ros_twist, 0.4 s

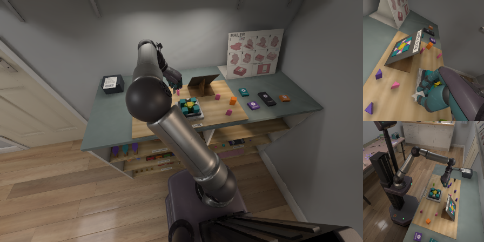R 578 65 959, 14 4 -99, -30 -95 -8, 6, tips 15 34 124, 24 54 126, 6 56 125, -10 41 61, -21 40 55. Base. Head -12 54. Camera 14 140 1418, 57 -12 -81, -20 -98 0

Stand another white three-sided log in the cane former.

twist: {linear: {x: -0.166, y: -0.034, z: -0.013}, angular: {x: -0.06, y: 0.01, z: 0.53}}
gripper: {position: 0.000}
thumb: {thumb_x: 0.000, thumb_y: 0.000, thumb_z: 0.000}
index: {index_x: 0.000, index_y: 0.000, index_z: 0.000}
middle: {middle_x: 0.000, middle_y: -0.003, middle_z: -0.001}
ring: {ring_x: 0.000, ring_y: 0.002, ring_z: -0.003}
little: {little_x: 0.001, little_y: 0.001, little_z: -0.003}
cmd_vel: {linear: {x: 0.000, y: 0.000}, angular: {z: 0.000}}
head: {pan: 0.00, tilt: 0.00}
